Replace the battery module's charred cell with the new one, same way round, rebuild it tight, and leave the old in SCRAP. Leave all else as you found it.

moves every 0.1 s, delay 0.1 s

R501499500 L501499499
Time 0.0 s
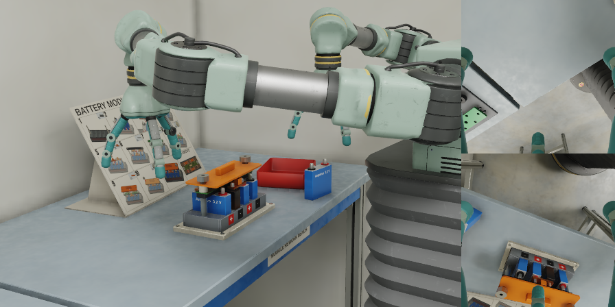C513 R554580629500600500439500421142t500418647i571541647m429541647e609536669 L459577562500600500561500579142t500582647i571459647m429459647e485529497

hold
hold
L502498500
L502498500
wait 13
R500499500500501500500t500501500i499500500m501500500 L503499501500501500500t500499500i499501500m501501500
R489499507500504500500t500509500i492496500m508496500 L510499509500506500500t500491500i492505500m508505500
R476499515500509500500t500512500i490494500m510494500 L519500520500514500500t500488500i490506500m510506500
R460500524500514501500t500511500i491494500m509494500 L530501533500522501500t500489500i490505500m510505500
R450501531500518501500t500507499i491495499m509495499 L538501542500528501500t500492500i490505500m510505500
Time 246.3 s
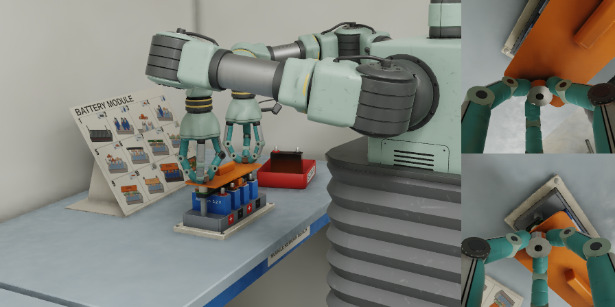C513 R507600658500600500484499401020t500482646i517509646m487510646e577532668 L482600616501600500582499557019t500519645i513490645m489486644e477527546

Rt500498500i501501500m498501500 Lt500502500i502499500m498499500
Rt500497499i502502499m497501499 Lt500503500i502499499m498499500
Rt500491500i507505500m491503500 Lt500509500i510496499m490497500
R501494499t500483501i514509500m481508500 L501495499t500516501i519492500m480493501
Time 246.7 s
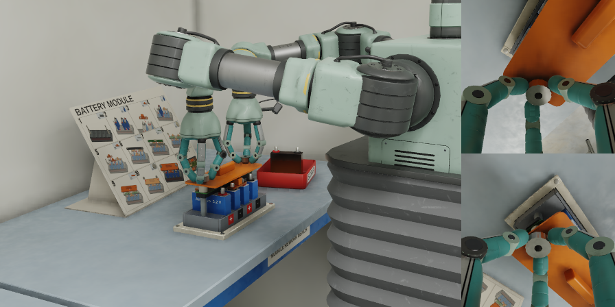C513 R507600658500600500484499401028t500478645i520510646m483513646e577532668 L482600616501600500582499557027t500523646i516488646m486484645e477527546

R501487499t500486501m484507500 L501487498t500513501m483496502
R502478499m491504500 L501478497i509496501m489499501
R505472499 L502472494
R514467502 L504468486
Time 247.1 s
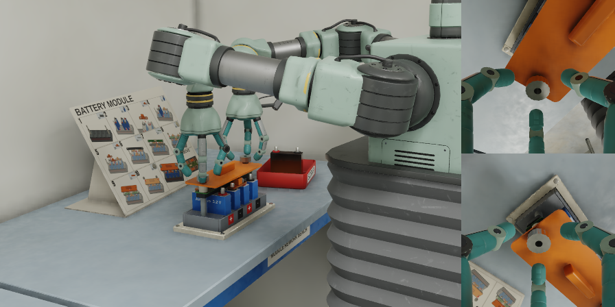C513 R507595658500600500484499401059t500463647i532519646m467519646e578528668 L482595615501600500582499557059t500537647i533481646m468480647e477523545

R526463505 L508463475500500501500
R539465509 L511464462
R548470512 L514469452
R552478513 L515478447
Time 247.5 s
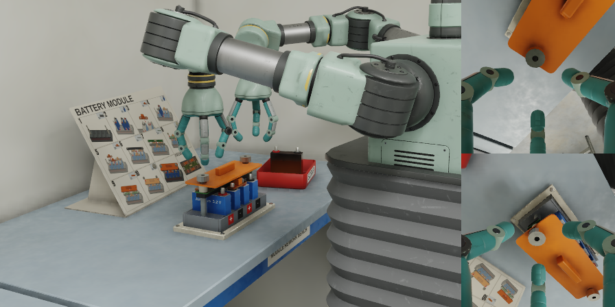C513 R517583661499600500484500401060t500462647i533519646m467519646e590521673 L485583606500600500582500557059t500538647i533481647m468481646e475515534

R552484514 L515485448
R545490511 L513491455
R535495509 L510495464
R522498505 L506497477
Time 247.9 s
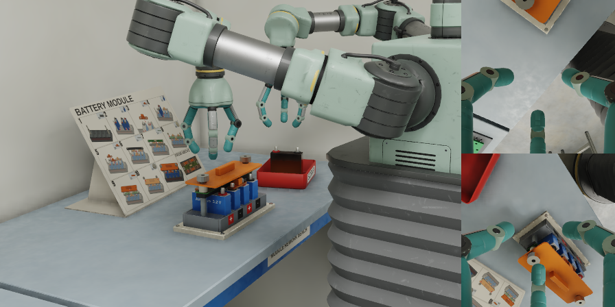C513 R534578666499600500484500401060t500462647i533519646m467519646e606519678 L490578588500600501582500557059t500538647i533481647m468481646e472512519

R511498503 L503498488
hold
hold
hold
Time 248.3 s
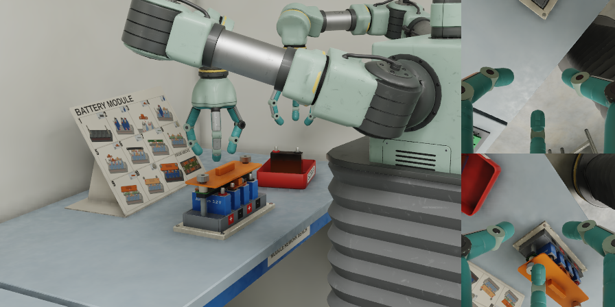C513 R538578667500600500484500401060t500462647i533519646m467519646e608519678 L491578584500600500582500557059t500538647i533481647m468481646e472512516

L501499499
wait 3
R500499498
hold
hold
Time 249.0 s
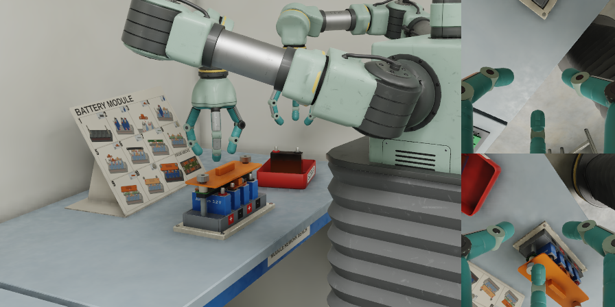C513 R538578667500600500484500401060t500462647i533519646m467519646e608519678 L491578584500600500582500557059t500538647i533481647m468481646e472512517

hold
R501498499
hold
hold
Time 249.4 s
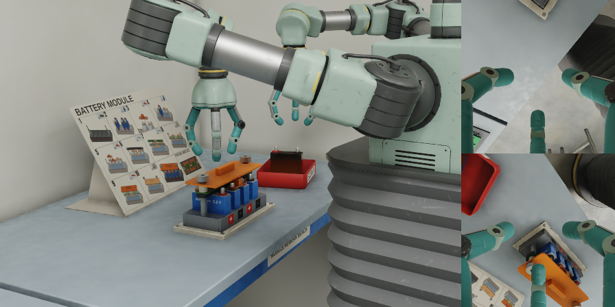C513 R538578667500600500484500401060t500462647i533519646m467519646e608519678 L491578584500600500582500557059t500538647i533481647m468481646e472512517

hold
hold
hold
hold
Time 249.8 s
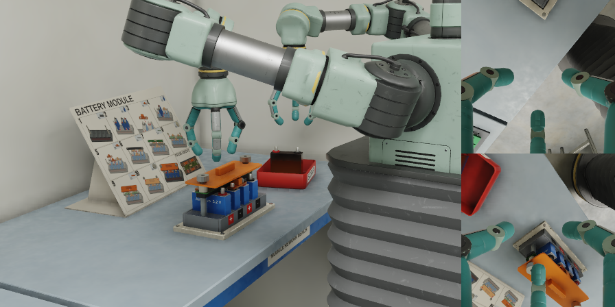C513 R538577667500600500484500401060t500462647i533519646m467519646e608519678 L491578584500600500582500557059t500538647i533481647m468481646e472512517

done
